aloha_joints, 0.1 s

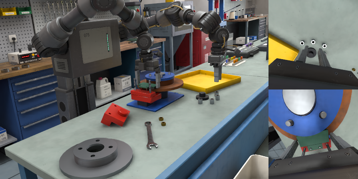R joints 124 -12 -122 104 -44 24 -64, 423 46 108, 0 0 -100, 100 1 0, 110. L joints 107 11 -132 48 -71 37 -44, 683 268 111, 0 0 -100, 14 -99 0, 34. Torso joints 711. Base. Camera 1211 -940 459, -64 71 -29, 76 65 -7
[1.860, 0.187, -2.304, 0.841, -1.234, 0.654, -0.767, 0.31, 2.172, -0.217, -2.134, 1.816, -0.766, 0.418, -1.122, 1.00, 0.711, 0.000, 0.000, 0.000]

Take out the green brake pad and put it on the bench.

[1.861, 0.185, -2.307, 0.837, -1.236, 0.659, -0.770, 0.31, 2.163, -0.220, -2.136, 1.808, -0.771, 0.418, -1.126, 1.00, 0.709, 0.000, 0.000, 0.000]
